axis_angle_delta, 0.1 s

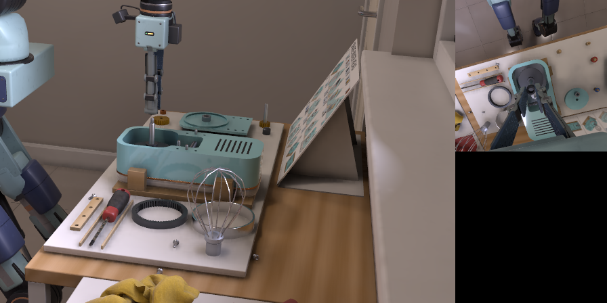R 395 -86 915, -1 1 -100, 4 100 1, 20. Base. Camera 687 -1519 1366, -8 93 -35, 99 11 6

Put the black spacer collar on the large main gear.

position: 0.0 0.0 -0.2; gripper: 1.6
base: 0.0 0.0 0.0
